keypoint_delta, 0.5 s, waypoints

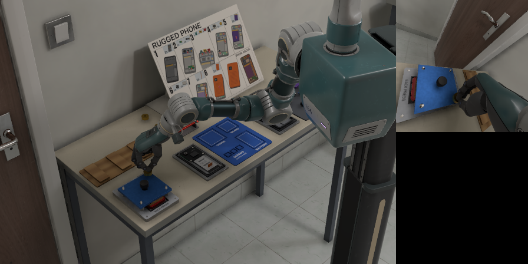R -172 1144 1366, -2 100 0, -100 -2 -6, 0, tips 11 44 122, 22 49 121, 6 63 126, -10 41 57, -21 41 51. Base. Camera 1205, -1 60 80, 100 2 0

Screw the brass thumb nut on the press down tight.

R498477506537499503477500501t504479503i502521504m500508500r500499506l500499506 B500500500
